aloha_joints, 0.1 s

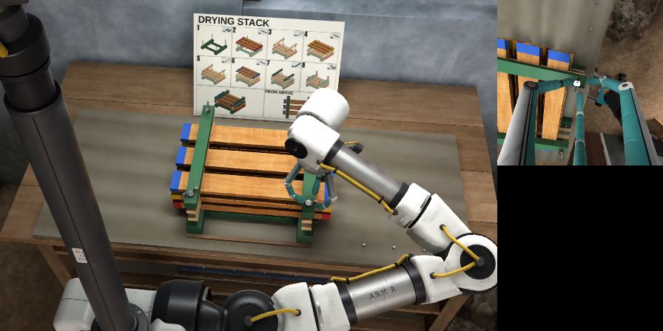R joints 108 74 -82 134 107 -102 -100, 429 -309 199, 0 0 -100, -95 30 0, 30, tips 0 -21 199, 19 11 200, -19 11 199. Torso joints 286. Base. Camera -296 -253 1302, 59 7 -81, 10 -99 -1
[1.890, 1.289, -1.432, 2.338, 1.867, -1.787, -1.754, 0.17, 0.000, -0.021, 0.199, 0.019, 0.011, 0.200, -0.019, 0.011, 0.199, 0.286, 0.000, 0.000, 0.000]

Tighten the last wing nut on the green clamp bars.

[1.886, 1.291, -1.433, 2.341, 1.866, -1.784, -1.753, 0.17, 0.000, -0.021, 0.199, 0.019, 0.011, 0.200, -0.019, 0.011, 0.199, 0.286, 0.000, 0.000, 0.000]
